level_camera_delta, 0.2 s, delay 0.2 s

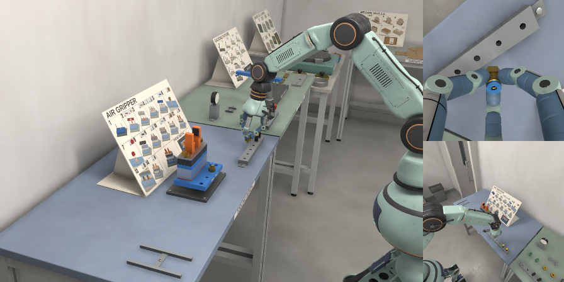R 164 683 1592, -16 99 -1, -98 -16 -9, 12, tips 0 -14 146, 12 7 146, -12 7 146. Base. Camera 768, 1 41 91, 100 -3 0

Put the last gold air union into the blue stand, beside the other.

R452480413499516498488t500509495i489494494m514491492 B500500500
